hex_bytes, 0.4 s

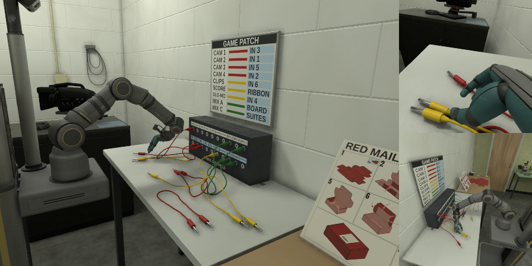R -249 408 1307, -58 80 -16, -26 0 97, 12, tips 13 21 104, 13 56 104, 6 36 62. Base. Camera 459, 0 24 97, 100 -1 0

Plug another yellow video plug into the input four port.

839830954800800800E3580782C7F68067CC7F9800800800800800800
